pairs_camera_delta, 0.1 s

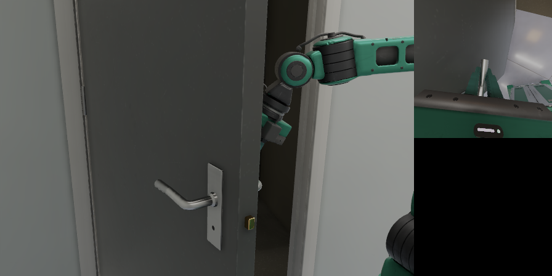R 50 90 925, -48 85 22, 75 26 61, 18. Camera 1496, 1 -95 -31

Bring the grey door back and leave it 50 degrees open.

position x=+37 y=-12 z=+35 rotation rx=+1.0 ry=-2.5 rz=-0.3 grip=-4
